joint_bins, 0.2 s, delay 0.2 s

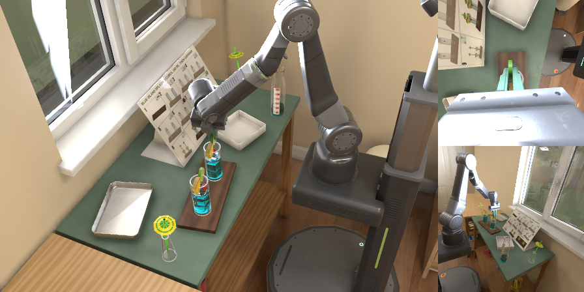R joints -30 28 102 -18 57 -59, 461 98 185, 5 -27 -96, -98 -17 0, 7. Torso joints 469. Base. Camera -104 1158 1220, 34 -66 -67, -91 -41 -6

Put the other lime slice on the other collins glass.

128 130 129 127 125 129 10 128 128 128 128
